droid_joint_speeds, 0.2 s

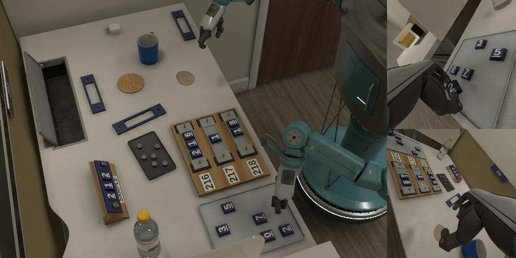R joints 89 54 -51 102 77 -80 11, 597 -259 193, 0 0 -100, 87 50 0, 35, tips 15 12 111, 15 82 112, 6 44 74. L joints 82 43 -69 101 38 -110 106, 592 302 47, 0 0 -100, -50 -87 0, 14, tips 17 -26 107, 17 -67 108, 7 -44 65. Torso joints 154. Base. Camera 1040 835 1228, -20 -58 -79, -94 33 0

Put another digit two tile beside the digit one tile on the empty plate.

[0.01, 0.00, 0.00, 0.00, 0.00, -0.01, 0.00, 0.63, 0.000, 0.000, 0.000, 0.000, 0.000, 0.000, 0.000, 0.000, 0.000, 0.34, -0.29, -0.08, 0.03, 0.12, 0.08, -0.46, 1.00, 0.000, 0.000, 0.000, 0.000, 0.000, 0.000, 0.000, 0.000, -0.006, -0.002, 0.000, 0.000, 0.00]
